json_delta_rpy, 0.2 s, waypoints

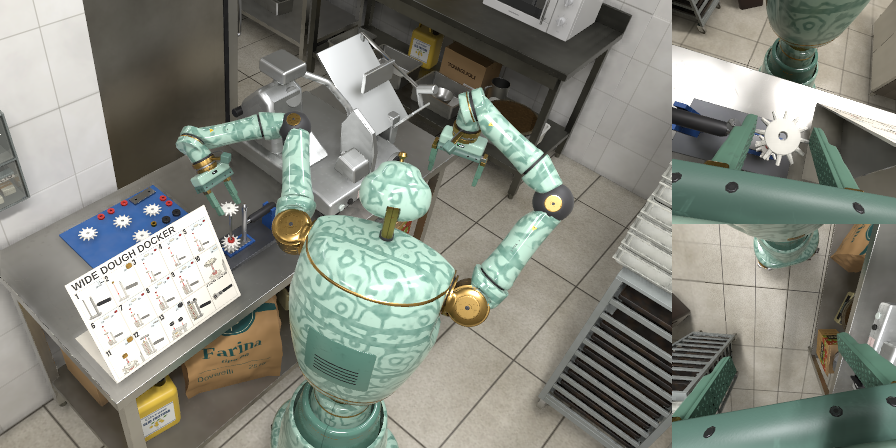R 338 -85 458, 0 0 -100, 0 100 0, 110. L 163 485 208, -16 -64 -75, -97 24 1, 57. Base. Camera -979 -215 1498, 67 22 -71, 40 -91 11

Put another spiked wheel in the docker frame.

{"right": {"position": {"x": -0.7, "y": 0.6, "z": 0.4}, "rotation": {"roll": 0.0, "pitch": -0.1, "yaw": 0.0}}, "left": {"position": {"x": 2.9, "y": -4.6, "z": -2.6}, "rotation": {"roll": -0.4, "pitch": 0.0, "yaw": 0.3}, "grip": 0.48}}
